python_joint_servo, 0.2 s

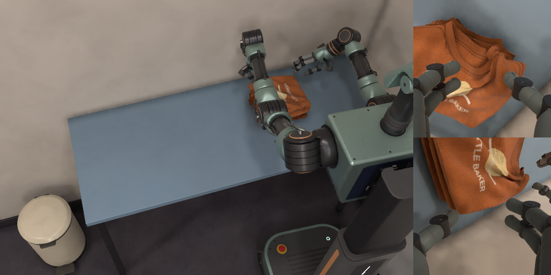R joints 40 -8 66 33 -95 -80, 636 -23 156, 10 64 -76, -5 77 64, 56, tips 0 -37 145, 12 36 147, -12 36 147. L joints 50 -4 54 7 -112 -151, 620 170 138, -14 -14 -98, 90 40 -18, 52, tips 0 35 146, 12 -34 147, -12 -34 146. Torso joints 751. Base. Camera -533 661 1616, 53 -13 -84, -22 -97 1
right.servo_j([0.705, -0.136, 1.147, 0.578, -1.655, -1.401])
right.gripper.move(0.056)
right.move_thumb(0.000, -0.037, 0.145)
right.move_index(0.012, 0.036, 0.147)
right.move_middle(-0.012, 0.036, 0.147)
left.servo_j([0.878, -0.066, 0.949, 0.115, -1.952, -2.628])
left.gripper.move(0.052)
left.move_thumb(0.000, 0.035, 0.146)
left.move_index(0.012, -0.034, 0.147)
left.move_middle(-0.012, -0.034, 0.146)
torso.move(0.751)
base.move(0.000, 0.000, 0.000)

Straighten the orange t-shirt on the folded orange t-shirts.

right.servo_j([0.703, -0.133, 1.154, 0.570, -1.645, -1.401])
right.gripper.move(0.060)
right.move_thumb(0.000, -0.039, 0.145)
right.move_index(0.012, 0.038, 0.147)
right.move_middle(-0.012, 0.037, 0.147)
left.servo_j([0.888, -0.063, 0.942, 0.127, -1.966, -2.607])
left.gripper.move(0.053)
left.move_thumb(0.000, 0.036, 0.146)
left.move_index(0.012, -0.033, 0.147)
left.move_middle(-0.012, -0.035, 0.147)
